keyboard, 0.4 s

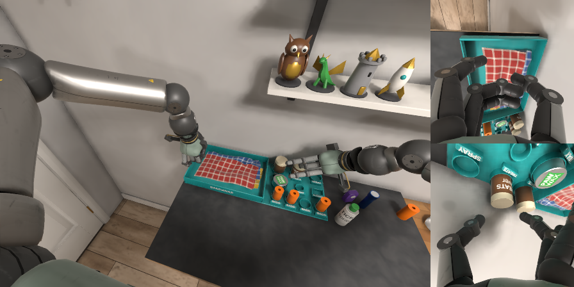R 356 531 453, -22 76 61, -94 0 -34, 57, tips 0 -38 145, 23 102 129, 0 36 146, -23 95 136. L -68 535 488, 10 95 29, 30 -31 90, 0, tips 0 22 137, 23 -32 146, 0 20 110, -23 20 110. Base. Camera 651, 0 69 72, 100 0 0

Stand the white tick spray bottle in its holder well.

R> d33 r15 s69 e6 L> d1 s1
